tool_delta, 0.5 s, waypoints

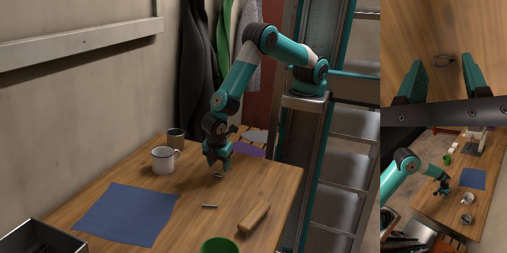R 117 618 1033, 16 95 26, 85 0 -53, 49. Camera 671, 1 42 91, 100 -2 0

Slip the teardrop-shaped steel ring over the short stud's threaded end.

R498497533501473493500
